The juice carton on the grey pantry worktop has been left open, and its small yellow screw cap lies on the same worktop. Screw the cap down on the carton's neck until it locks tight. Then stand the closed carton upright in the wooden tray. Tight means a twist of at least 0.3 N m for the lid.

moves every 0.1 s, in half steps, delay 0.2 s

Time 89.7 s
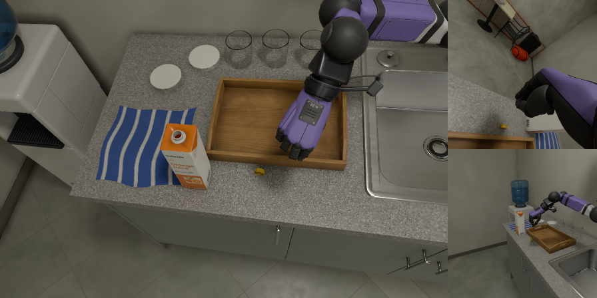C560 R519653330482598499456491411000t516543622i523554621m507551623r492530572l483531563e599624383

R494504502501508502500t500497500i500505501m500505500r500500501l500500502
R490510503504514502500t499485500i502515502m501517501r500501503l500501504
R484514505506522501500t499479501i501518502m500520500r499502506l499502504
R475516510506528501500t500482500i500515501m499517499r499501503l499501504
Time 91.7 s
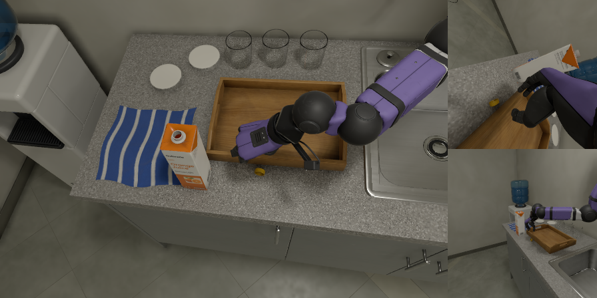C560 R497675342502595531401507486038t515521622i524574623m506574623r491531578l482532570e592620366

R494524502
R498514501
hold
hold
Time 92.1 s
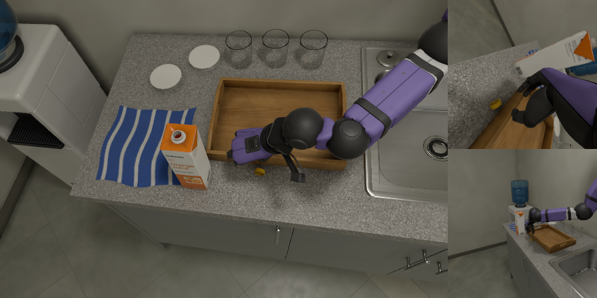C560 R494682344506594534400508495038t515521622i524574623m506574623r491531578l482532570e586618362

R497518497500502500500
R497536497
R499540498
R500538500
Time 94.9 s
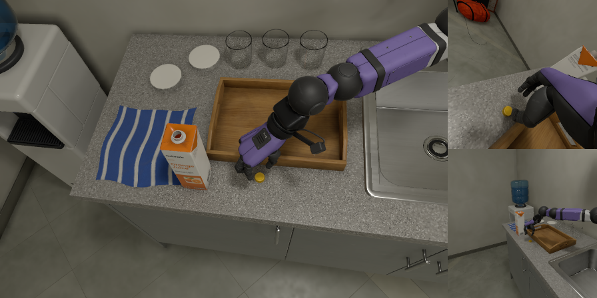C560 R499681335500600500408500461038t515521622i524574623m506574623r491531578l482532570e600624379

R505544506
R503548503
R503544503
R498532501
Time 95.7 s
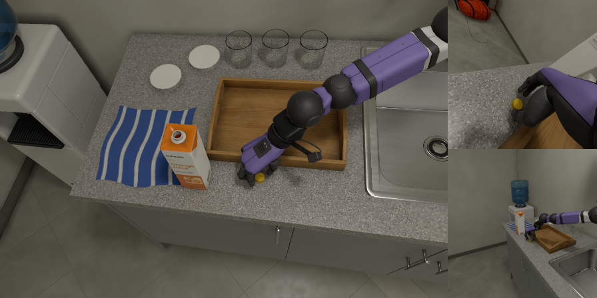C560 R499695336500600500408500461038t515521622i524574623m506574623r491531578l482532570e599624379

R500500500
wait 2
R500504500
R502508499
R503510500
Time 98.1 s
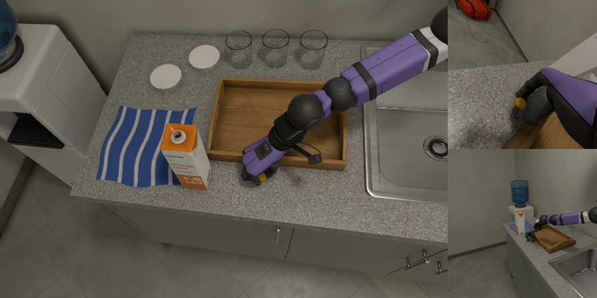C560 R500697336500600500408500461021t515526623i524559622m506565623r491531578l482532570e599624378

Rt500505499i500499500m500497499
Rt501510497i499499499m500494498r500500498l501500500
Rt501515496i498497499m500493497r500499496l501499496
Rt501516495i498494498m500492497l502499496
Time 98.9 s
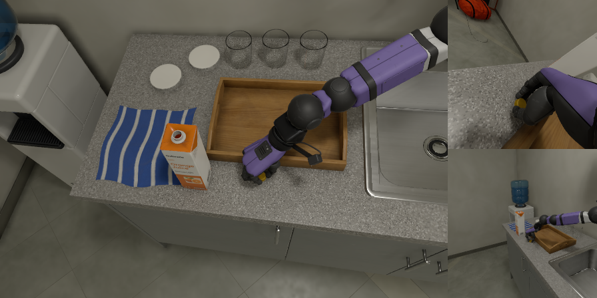C560 R500698336500600500408500461017t515527622i523556621m507563623r491530574l483531565e598624378

Rt501512497i499497499m499493498l501500498
Rt500504499i499499500m500497499r500501500l500500501
R500500500t500499500i500501500m500501500r500501502
Rt500498500i500502500m500502500l500500502
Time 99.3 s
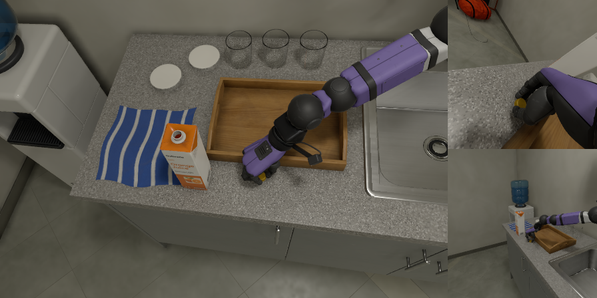C560 R500698336500600500408500461017t515527622i523556621m506563623r492529571l484531561e598624378

Rt500497500i500505501m500503500r500500501
Rt500496500i500504500m500504500
Rt500495499i500508500m500506499r500500502l500500503
Ri500508500r500501503l499501505
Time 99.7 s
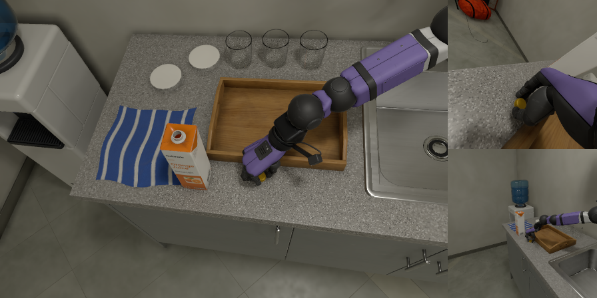C560 R500698336500600500408500461024t515525622i524560622m506566623r492530573l484531563e599624378

Rt500499500i500508501l499501505
Rt500502500m500501500r500501503l499501504
Ri500503500
Rt500502500l500501502
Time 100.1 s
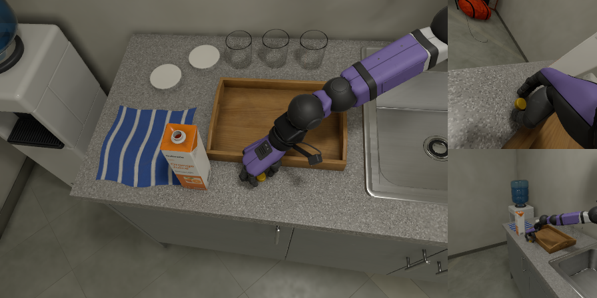C560 R500698336500600500408500461035t515521622i524569623m506572623r492531576l482531567e599624378

Ri500501500l500501502
R500498503
R501500507
R500500510
R501500507
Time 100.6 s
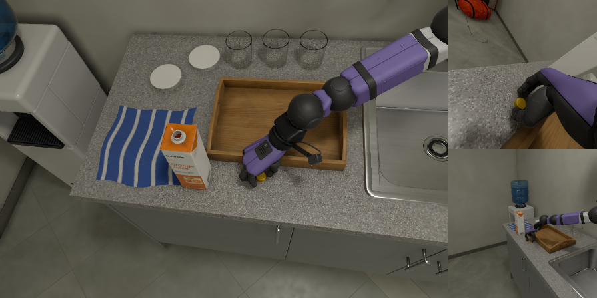C560 R500697337500600500408500461033t515523622i524571623m506572623r492531578l482532570e599624379

hold
R500502503
hold
R500500500
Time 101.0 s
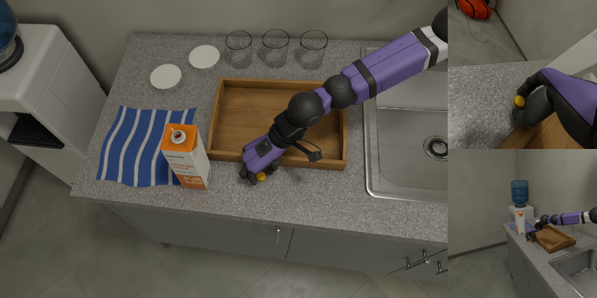C560 R500697338500600500408500461033t515523622i524571623m506572623r492531578l482532570e599624379

Rt500503500i500496500m500497500
Rt500504500i500494500m500495500
R500502500t500504500i500494500
Rt500504500i500494499m500495500
Ri500494499m500495500
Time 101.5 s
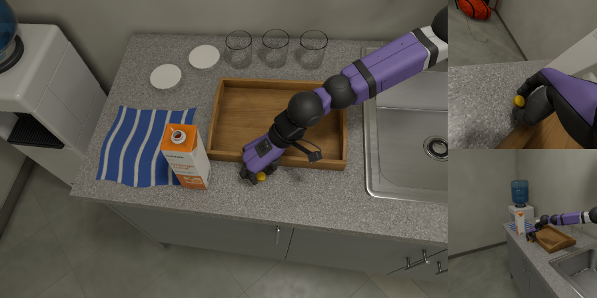C560 R500698338500600500408500461028t515525622i524568623m506569623r492531578l482532570e599624379

Rt500504500i500497500m500495500
Rt500501500i500501500m500499500
Rt501506499i499500500m500499499r500500499
Rt501511497i499496499m500496498r500499496l501499497
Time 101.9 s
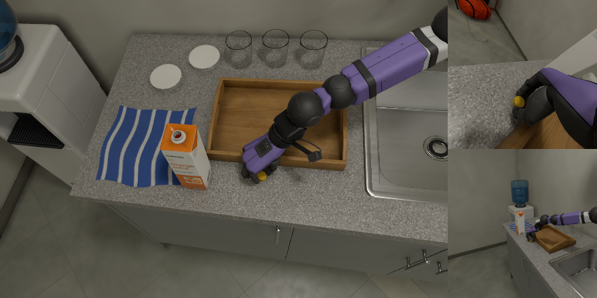C560 R500698338500600500408500461022t515526622i524563623m506564623r492531578l482532570e599624379

Rt501513496i499494498m500494497l502499496
Rr500499496
Rt501512497i499494499m499493498r500499496l502499496
Rr500499496l501499496
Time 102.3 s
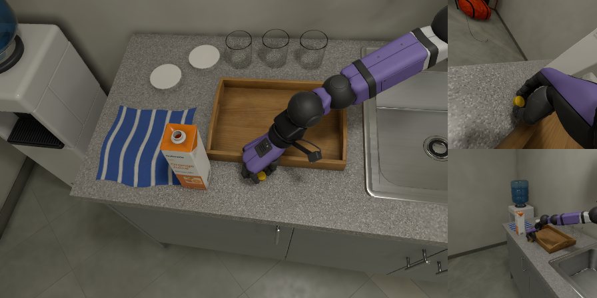C560 R500698338500600500408500461021t515528622i524563623m507564623r492531575l483531567e599624379

Rr500499496l501499496
Rr500499496l501499496
R500500500r500499496
R500490500r500499496l500500498
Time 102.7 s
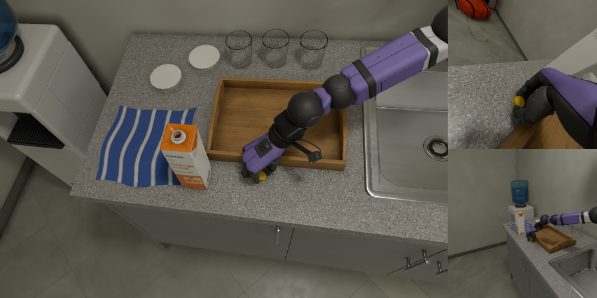C560 R500698338500600500408500461020t515528622i523563623m506564623r492529571l484530562e599624379

R498474501500498500500r500499496
R498450501497494500500
R496428501496492498500r500500497l500501499
R493410501497490497500
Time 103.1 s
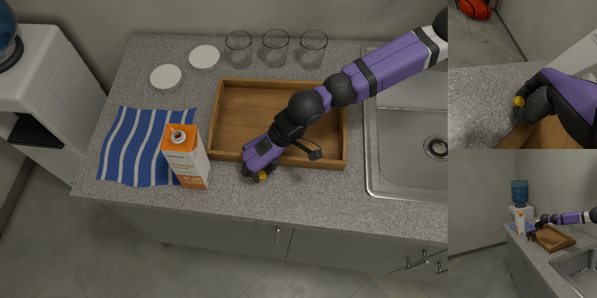C560 R500695338500600500408500461020t515528622i523563623m506564623r492528567l483530559e600624379

R487398500497486497500
R482394499500482500500t500512497r499500497l501501499
R477394500503478503500
R472394500505476506500
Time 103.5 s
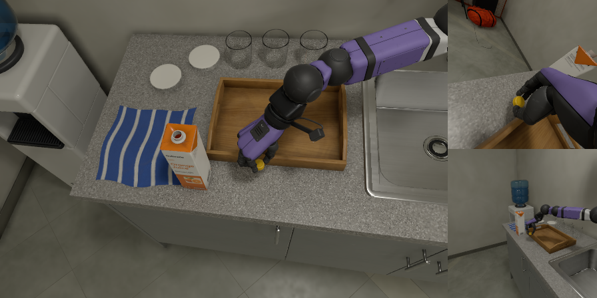C560 R499676338502600497411500454020t515528622i523563623m506564623r492528565l483530557e599624381

R466396502506474511500
R457402501506472513500
R450406502504470515500
R440414502501470514500
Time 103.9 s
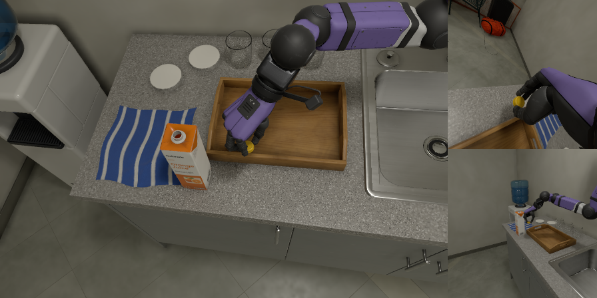C560 R492653338496600500421497439020t514528622i523563623m506564623r492528564l483531556e586620381

R430422502500472513500
R420440500499470506500
R413458498502468499500
R423476497502470490500
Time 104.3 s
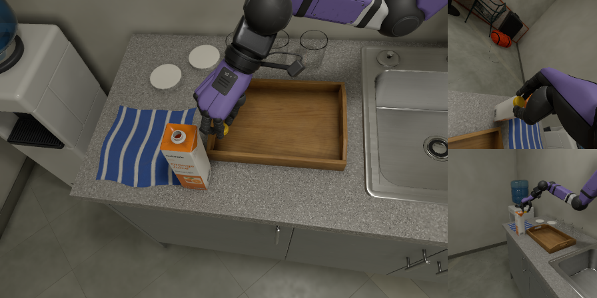C560 R479635339484599500436490424020t514528622i523563623m506564623r492528564l483531556e565611383

R440490499505474483500
R457494501505476483500
R468494502503478485500
R480494503501484489500
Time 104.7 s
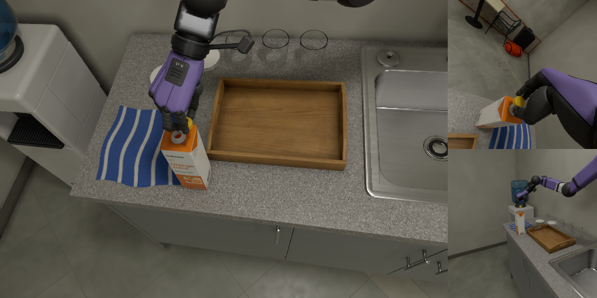C560 R463629338490600499454495411020t514528622i523563623m506564623r492528564l483531556e543591385

R487494503501492492500
R494500502502496496500
R497500500500498500500
hold
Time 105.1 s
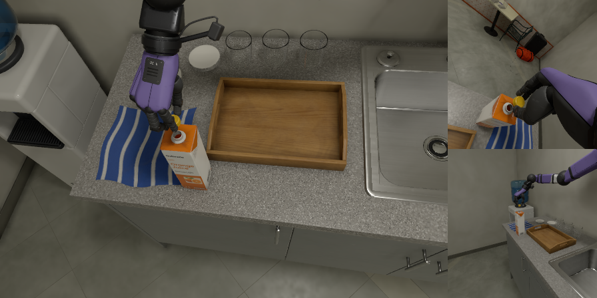C560 R458628339500600500466500406020t514528622i523563623m506564623r492528564l483531556e532574385

hold
R500502500
R501512502497500505500
R501522504493500508500
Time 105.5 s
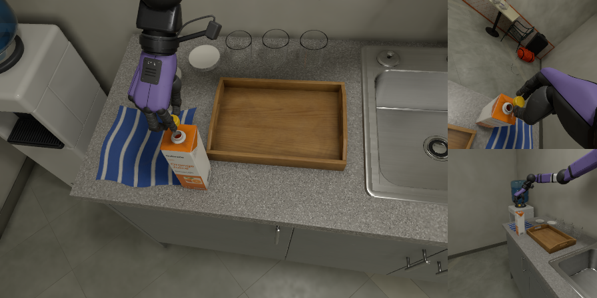C560 R458628339499600500466500406020t514528622i523563623m506564623r492528564l483531556e532574385

R504530505492500512500
R500530503491500515500
R503536503
R498530501
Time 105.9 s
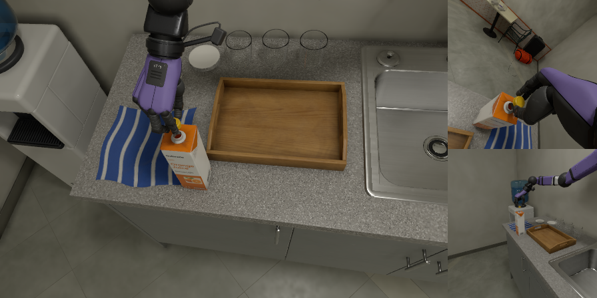C560 R458631339493600496466494406020t514528622i523563623m506564623r492528564l483531556e535581387

R500520500
R500514500
R500506500498500501500
hold
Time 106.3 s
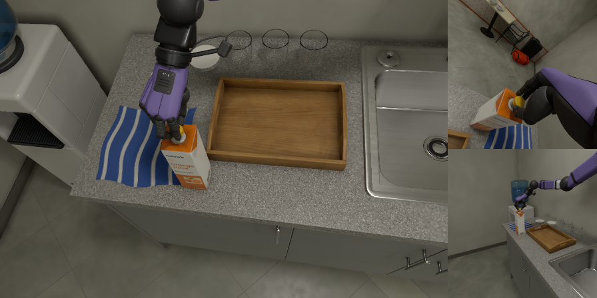C560 R458638340490599494467491406020t514528622i523563623m506564623r492528564l483531556e538585387

hold
hold
hold
R499502498
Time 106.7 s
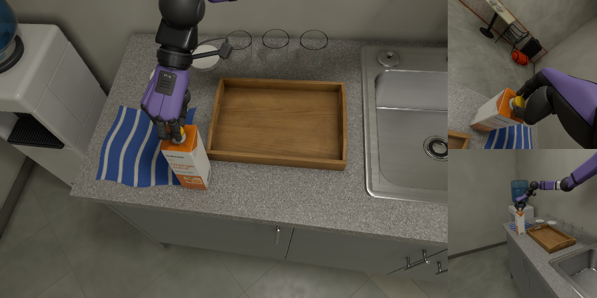C560 R458639340490599493467490406020t514528622i523563623m506564623r492528564l483531556e539586387

R499504498
hold
R499502498
R496504498
R496504498502500499500
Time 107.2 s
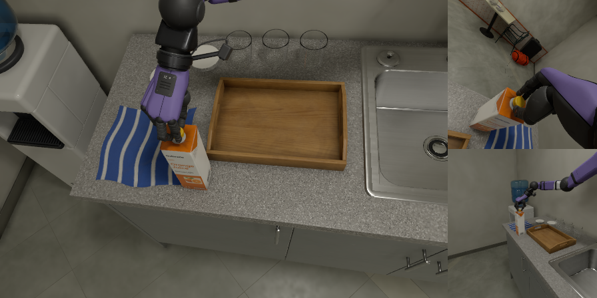C560 R458639339490599493467490406020t514528622i523563623m506564623r492528564l483531556e539586387

R496502498
R495502497503500495500
R495502497505500491500
R495500497507500489500
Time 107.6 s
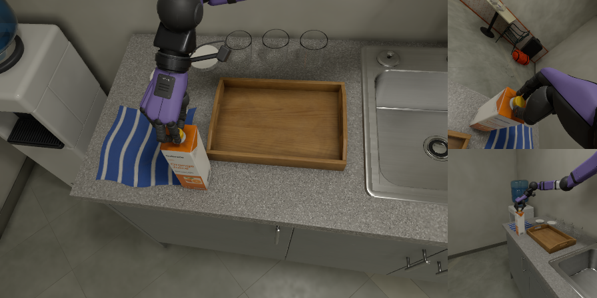C560 R457640339490599494467491406020t514528622i523563623m506564623r492528564l483531556e538585387

R499502498508500488500
R499502498505500491500
R500502500
hold
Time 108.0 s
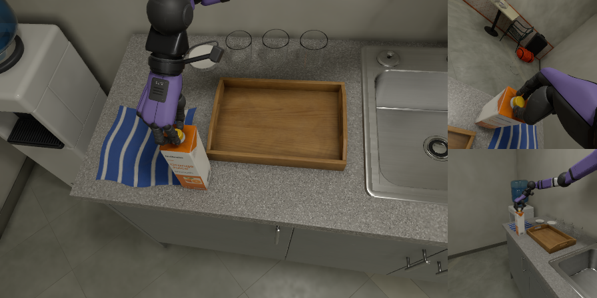C560 R457641339498600499466499406020t514528622i523563623m506564623r492528564l483531556e533577385

hold
R500502500
hold
hold
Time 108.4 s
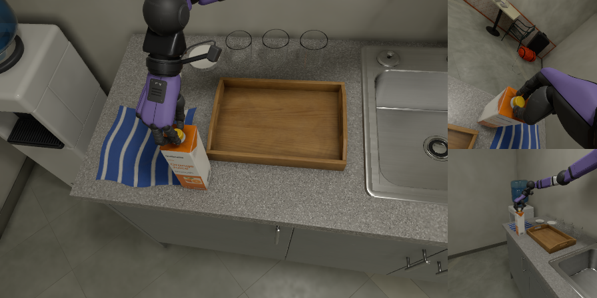C560 R457641339500600500466500406020t514528622i523563623m506564623r492528564l483531556e532576385

R499502498500520500500
R499502498500542500500
R502504499500556500500
R498502501500564500500
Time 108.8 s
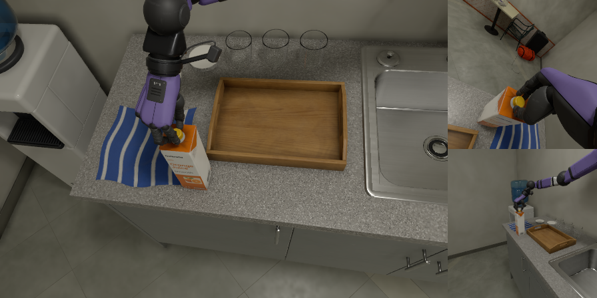C560 R456641339500600500461500408020t514528622i523562623m506564623r492528564l483531556e534579385

R500502500500564500500
R500502500500556500500
R498502501500550500500
R498502501501548502500t503513496r500501499l500500501
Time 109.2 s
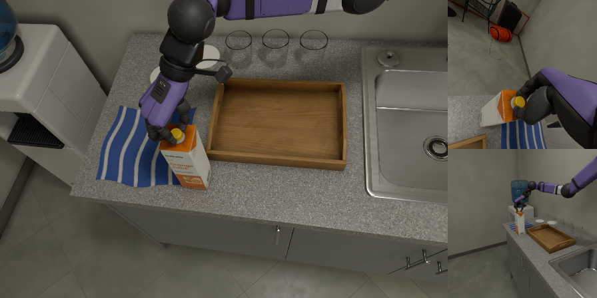C560 R457641339500600500425500434020t513528622i523562623m506564623r492528564l483531556e548597381

R501502502501542502500
R501502502501538502500
R500500503501536502500
R501502502501534502500
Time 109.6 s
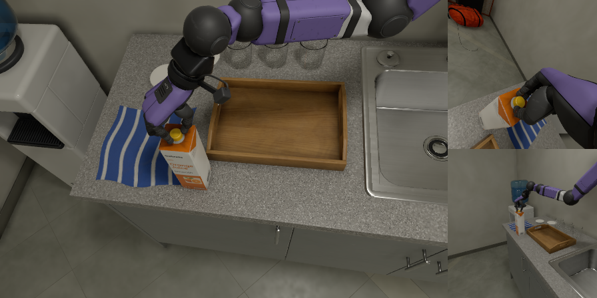C560 R456641339501600500407500463020t514528622i523562623m506564623r492529564l483531556e558605374

R500502503501532502500
R498502501502536499500
R500502503502544499500
R500502503503548500500
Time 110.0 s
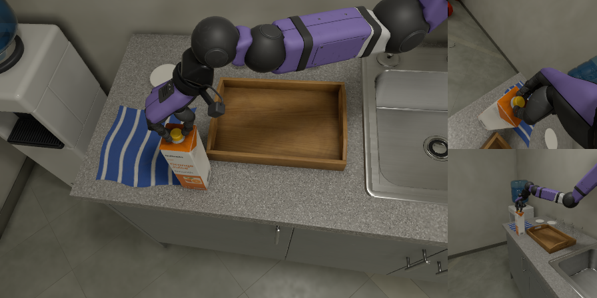C560 R456641339500600499401500487020t515528622i523562623m506564623r492529564l483531556e562606366

R500502503503548500500
R498502501502560499500
R500504503502574499500
R501502502502570499500
